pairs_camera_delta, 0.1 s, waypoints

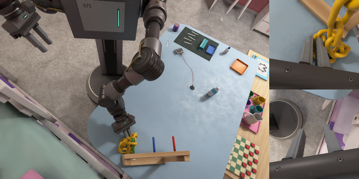R -338 -169 539, 29 56 78, -8 82 -56, 36. L -23 262 739, 35 92 20, -80 40 -44, 6. Base. Camera 793, 9 -45 -89

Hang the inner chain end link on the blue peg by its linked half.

R: position x=+0 y=+1 z=+0 | L: position x=+0 y=+1 z=+1 rotation rx=+0.1 ry=+0.0 rz=+0.0 grip=-6
